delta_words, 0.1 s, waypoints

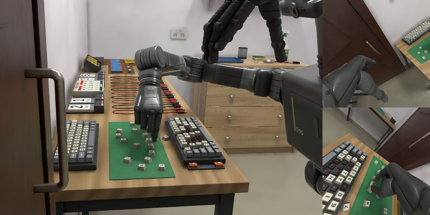R -7 344 872, -1 100 0, 6 0 -100, 2, tips 15 34 124, 16 59 125, 6 44 68, -10 41 61, -21 40 55. L 133 67 523, 0 100 0, 99 0 16, 96, tips 15 12 123, 21 -106 124, 4 -106 125, -13 -107 122, -28 -104 102. Base. Camera 387, 1 29 96, 100 -4 0

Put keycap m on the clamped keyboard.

R right 48 up 14 away 30 cw 1 close 2t501506498i501495499m500500500r500500500l500500500 L right 0 tipaway 0 B500500500
